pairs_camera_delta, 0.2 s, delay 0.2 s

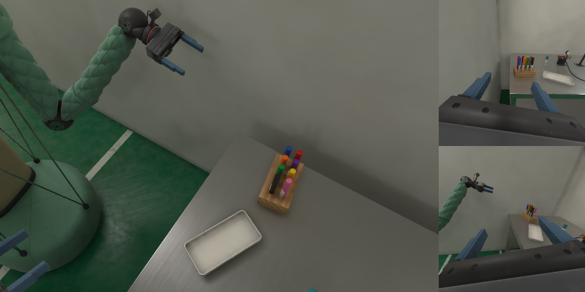R -384 215 723, 71 -55 45, 68 36 -64, 110. L -86 -254 1042, 83 55 -11, -56 78 -28, 85. Camera 990, 4 -52 -85

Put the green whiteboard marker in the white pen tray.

R: position x=+0 y=+0 z=+0 rotation rx=-0.1 ry=+0.0 rz=+0.0 | L: position x=+63 y=+74 z=-43 rotation rx=+1.2 ry=-9.7 rz=+1.8 grip=-25
